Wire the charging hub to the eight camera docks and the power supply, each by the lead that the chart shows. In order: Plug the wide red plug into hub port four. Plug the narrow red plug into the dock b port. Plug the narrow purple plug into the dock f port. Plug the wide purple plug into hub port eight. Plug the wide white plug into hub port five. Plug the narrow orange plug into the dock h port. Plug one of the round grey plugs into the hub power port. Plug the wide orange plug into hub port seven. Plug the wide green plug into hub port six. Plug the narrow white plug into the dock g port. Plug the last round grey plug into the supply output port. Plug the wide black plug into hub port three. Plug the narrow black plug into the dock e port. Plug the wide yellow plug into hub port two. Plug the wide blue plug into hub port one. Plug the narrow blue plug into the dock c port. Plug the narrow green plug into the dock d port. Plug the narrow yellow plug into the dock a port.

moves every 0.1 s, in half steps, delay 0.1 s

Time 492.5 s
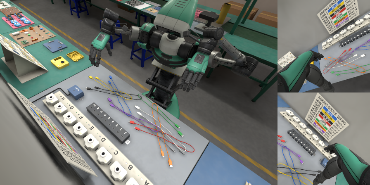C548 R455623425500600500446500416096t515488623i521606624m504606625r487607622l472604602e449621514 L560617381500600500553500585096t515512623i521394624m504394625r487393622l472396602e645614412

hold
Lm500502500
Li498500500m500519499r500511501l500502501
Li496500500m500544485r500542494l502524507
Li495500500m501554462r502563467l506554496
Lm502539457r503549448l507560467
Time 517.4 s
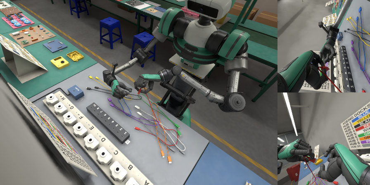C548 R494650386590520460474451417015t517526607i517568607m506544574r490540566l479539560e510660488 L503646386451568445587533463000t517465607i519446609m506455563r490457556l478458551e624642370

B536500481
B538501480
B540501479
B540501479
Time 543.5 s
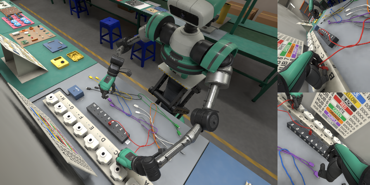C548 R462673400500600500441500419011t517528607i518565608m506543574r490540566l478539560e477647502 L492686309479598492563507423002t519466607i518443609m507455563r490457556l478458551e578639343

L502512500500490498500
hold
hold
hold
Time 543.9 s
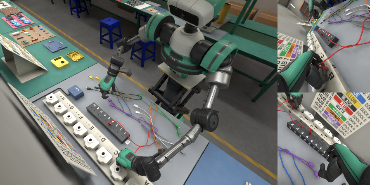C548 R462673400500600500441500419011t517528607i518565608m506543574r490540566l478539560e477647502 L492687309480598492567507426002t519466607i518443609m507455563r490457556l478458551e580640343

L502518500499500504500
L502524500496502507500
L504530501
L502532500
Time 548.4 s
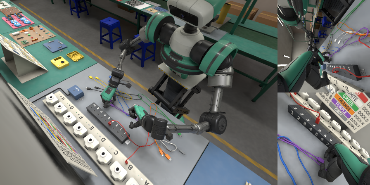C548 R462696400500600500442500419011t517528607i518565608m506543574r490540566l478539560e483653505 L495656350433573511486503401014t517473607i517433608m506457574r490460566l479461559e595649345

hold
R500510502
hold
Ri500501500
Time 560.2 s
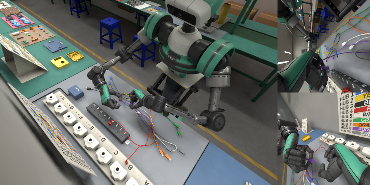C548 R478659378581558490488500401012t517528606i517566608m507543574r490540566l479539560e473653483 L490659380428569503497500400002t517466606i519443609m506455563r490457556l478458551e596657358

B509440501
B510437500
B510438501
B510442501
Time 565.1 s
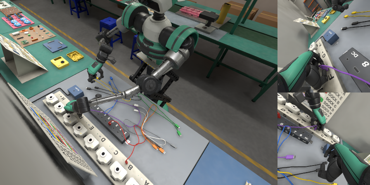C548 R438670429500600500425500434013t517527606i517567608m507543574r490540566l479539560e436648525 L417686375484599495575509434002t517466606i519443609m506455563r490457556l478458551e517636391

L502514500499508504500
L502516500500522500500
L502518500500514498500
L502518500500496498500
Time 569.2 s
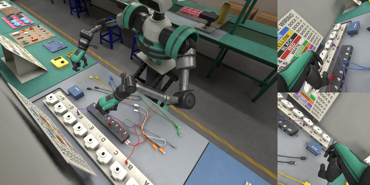C548 R411662446500600500439500421013t517527606i517567608m507543574r490540566l479539560e434633548 L470662364495600496596506528014t517473607i517433608m506456574r490460566l478460559e571652380

L572500487508462491500
L549502492506474493500
L524502495503486495500
hold
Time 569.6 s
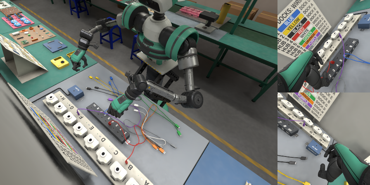C548 R411662446500600500439500421013t517527606i517567608m507543574r490540566l479539560e434633548 L481662363499600500588501547014t517473607i517433608m506456574r490460566l478460559e578652381

hold
hold
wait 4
L502502502
hold
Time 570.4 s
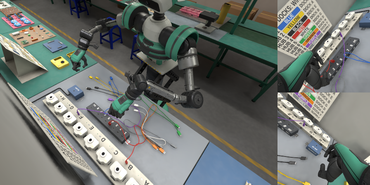C548 R411662446500600500439500421013t517527606i517567608m507543574r490540566l479539560e434633548 L481662362500600500588500547014t517473607i517433608m506456574r490460566l478460559e578651381

L500500500
hold
hold
B498498501
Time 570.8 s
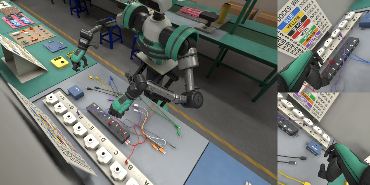C548 R411662446500600500439500421013t517527606i517567608m507543574r490540566l479539560e434633548 L481662363500600500588500547014t517473607i517433608m506456574r490460566l478460559e578651381

B494492505
B487483511
B481474516
B475467520
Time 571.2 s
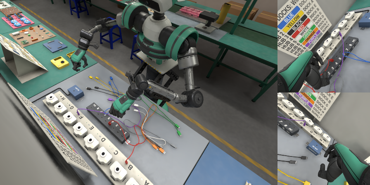C548 R411662447500600501440500420013t517527606i517567608m507543574r490540566l479539560e432633550 L482663365500600501587500549014t517473607i517433608m506456574r490460566l478460559e579651385

B472463523
B471461524
B472461524
B473464522
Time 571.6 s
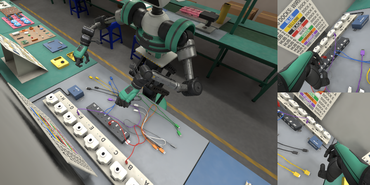C548 R412661458500600500445500417013t517527606i517567608m507543574r490540566l479539560e427633561 L488662380500600500584500554014t517473607i517433608m506456574r490460566l478460559e584651406

B477469519
B482476514
B489485509
hold
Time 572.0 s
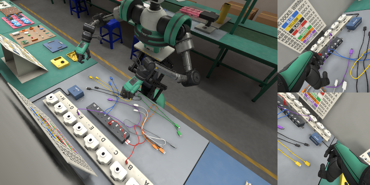C548 R412661468500600500449500414013t517527606i517567608m507543574r490540566l479539560e422633571 L492662394500600500581500558014t517473607i517433608m506456574r490460566l478460559e587651424

hold
hold
hold
hold
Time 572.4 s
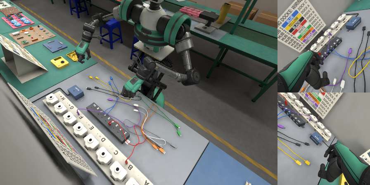C548 R412662468500600500450500414013t517527606i517567608m507543574r490540566l479539560e421633572 L493662394500600500581500559014t517473607i517433608m506456574r490460566l478460559e587651426

hold
hold
hold
hold
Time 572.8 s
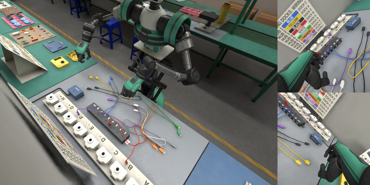C548 R412662468500600500450500414013t517527606i517567608m507543574r490540566l479539560e421633572 L493662395500600500581500559014t517473607i517433608m506456574r490460566l478460559e587651426

hold
R510502490500498500500 L502498498495506503500t500498500i500502500
R522504474500496500500 L505498495491512506500t500498499i500502499r500500499
R542510446500492500500 L511496488483524513500t501494498i501505498m500500498r500500498l501500499
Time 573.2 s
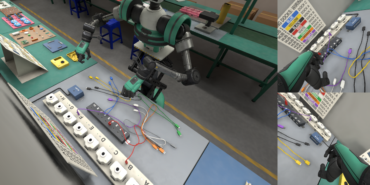C548 R413662468500600500450500413013t517527606i517567608m507543574r490540566l479539560e422633572 L493662395499600499582501558013t517473607i517433608m506456574r490460566l478460559e587651426

R559514425500490500500 L515496485475534519500t500500499i500501500m499500500r500501500l501500500
R573518409500488500500 L518494481468542524500t500497499i500504499m500500499r500500499l500500499
R580518403500486500500 L518494481466546525500t500502501i500499501m500500501r500500501l500500501
R581520401500486500500 L519494479466548525500m500500501
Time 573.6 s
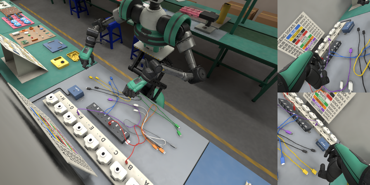C548 R423665454500600500456500410013t517527606i517567608m507543574r490540566l479539560e423641557 L495661392486598485591519538009t517470605i518436607m506456573r490460565l479461559e599650431

R581520401498486500500 L521494480468548526500
R578520404498486502500 L518494481468546526500
R575520408498486502500 L518494481468544526500
R570530411498488500500 L518494481468546526500e502520527
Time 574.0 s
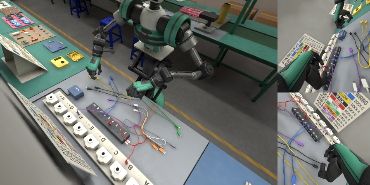C548 R441669432500600501466501406013t517527606i517567608m507543574r490540566l479539560e430647531 L498659387459586471591542497010t518471606i518435608m506456574r490460566l479461560e612646438

R567546416498492500500 L521494480468546526500e480540524
R556564428498494500500 L519494479466548525500
R545572442 L519494479466548527500
R529562461e528508475 L518492481466546525500
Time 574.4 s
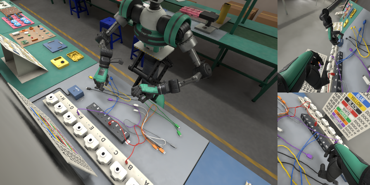C548 R453677417500600501471501404013t517527606i517567608m507543574r490540566l479539560e437648520 L501658383439573469578551465010t518471606i518435608m506456574r490460566l479461560e609652442

R519546477 L515494485471542522500
R506522491 L512494490478532516500
L508496493485522511500
hold
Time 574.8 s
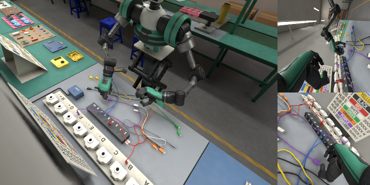C548 R457687411500600500472500404013t517527606i517567608m507543574r490540566l479539560e441650516 L504656379421555475556552435010t518471606i518435608m506456574r490460566l479461560e601656440

R500500502 L500500500498504502500
hold
R500500500
hold
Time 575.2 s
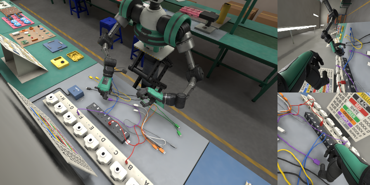C548 R457687412500600500472500404013t517527606i517567608m507543574r490540566l479539560e441650517 L504656379418553477552551431010t518471606i518435608m506456574r490460566l479461560e599656439

R500506500
R500518500
R498532500
R498542500502502500500
R498540500
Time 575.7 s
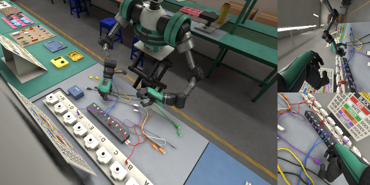C548 R457691411500600500472500404013t517527606i517567608m507543574r490540566l479539560e442651517 L504656379418553477552551431010t518471606i518435608m506456574r490460566l479461560e599656439

R500532500
R500522500
R500516500
R500510500
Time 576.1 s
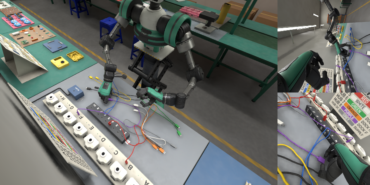C548 R457697411500600501471501404013t517527606i517567608m507543574r490540566l479539560e444652517 L504656379418553477552551431010t518471606i518435608m506456574r490460566l479461560e599656439

hold
hold
Rt500503500i500498501
Rt500505500i500496501
hold
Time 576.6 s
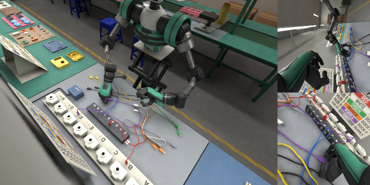C548 R457698411500600500471500404012t517527606i517566607m507543574r490540566l479539560e444653517 L504656379418553477552551431010t518471606i518435608m506456574r490460566l479461560e599656439

Ri500496501
Ri501496501
Rt501502500i501496501
Rt500503500i500496501
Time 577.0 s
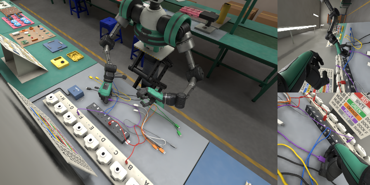C548 R457698411500600500471500404006t517532606i518562607m507543574r490540566l479539560e444653517 L504656379418553477552551431010t518471606i518435608m506456574r490460566l479461560e599656439

Rt500499500i499500500
Rt500502499i500497499m500500499r500500499l500500499
Rt501505498i501495498m500500497r500500497l501500497
Rt501506497i501494498
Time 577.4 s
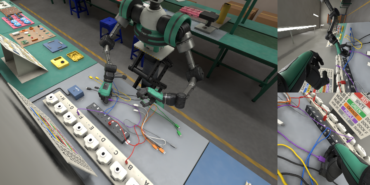C548 R457698411500600500471500404005t517532606i518561607m507543574r490540566l479539559e444653517 L504656379418553477552551431010t518471606i518435608m506456574r490460566l479461560e599656439

Rm500500497r500500497l501501497
Rm500500497r500500497
Rm500500497l500500498
Rm500500497r500500497l500500498
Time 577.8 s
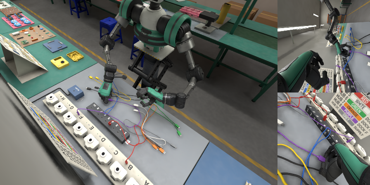C548 R457698411500600500471500404004t517533605i518561607m507544570r490540562l479540556e444653517 L504656379418553477552551431010t518471606i518435608m506456574r490460566l479461560e599656439

hold
R497504503t501509496i502490496m500500497r500501498l500501498
R495500505t502515492i503484492
R479494510t502517491i503483491m500501498r500501498l500501498
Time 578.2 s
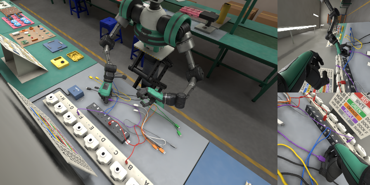C548 R457698411500600500471500404003t518533605i519560607m507544566r490541559l479540553e444653517 L504656379418553477552551431010t518471606i518435608m506456574r490460566l479461560e599656439

R460488514m500501498
R437482519t502518490i503482489r500501499l500501499
R419482524r499501499
R415480527498500500500r499501499
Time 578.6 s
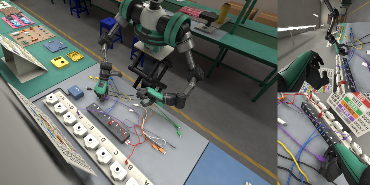C548 R448695414500600501471501404004t518533606i518560608m507545563r490542557l478541551e440652520 L504656379418553477552551431010t518471606i518435608m506456574r490460566l479461560e599656439

R425474525493500496500
R462464514484500488500e471492539
R510456502476498480500
R555452491469498475500
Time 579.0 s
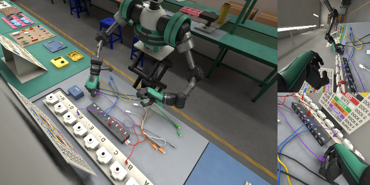C548 R436689418505600493471495405004t518533606i518560608m507545563r490542556l478542551e434650528 L504656379418553477552551431010t518471606i518435608m506456574r490460566l479461560e599656439

R585460483465500472500
R605470477461500471500
R618478474460500469500
R624480473458498468500 L502498502
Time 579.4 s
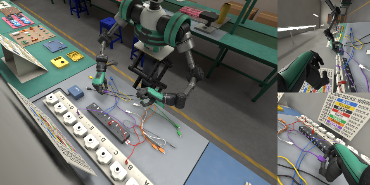C548 R454682413523592469469477408004t518533606i518560608m507545563r490542556l478542551e437655533 L504656379418553477552551431010t518471606i518435608m506456574r490460566l479461560e599656439

R627482472456498468500 L502496509
R627480472456500468500 L509494524
R626482474458500468500 L516490548
R622482475458500468500 L522490570
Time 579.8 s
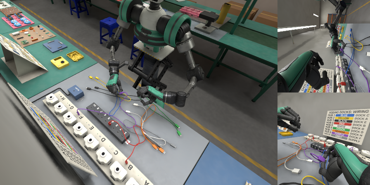C548 R480677406542572445463459417004t518533606i518560608m507545563r490542556l478542551e452666535 L505655382418553477552551431010t518471606i518435608m506456574r490460566l479461560e600657440

R614484475459500471500 L522496580
R594486479466500476500 L514510570500500498500e533506556
R566490486477500483500 L502526549e520506541
R537494491488500489500 L494532529e506508528
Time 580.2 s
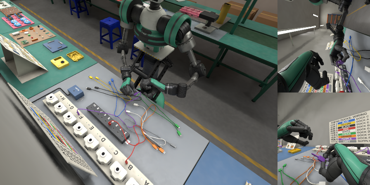C548 R502673401553548430454446429004t518533606i518560608m507545563r490542556l478542551e472673535 L509655397419553477553550432010t518471606i518435608m506456574r490460566l479461560e607659451

R513498497495500495500 L492530517e498508518
L496516509
R500500500
L500502502
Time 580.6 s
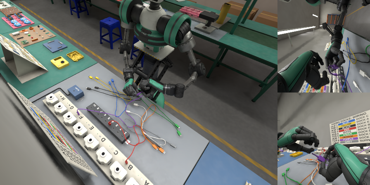C548 R505672401555543428453445431004t518533606i518560608m507545563r490542556l478542551e477674534 L508660400419553477552551432010t518471606i518435608m506456574r490460566l479461560e608660456

hold
L500500500
hold
L500502502
L495510503500498502500
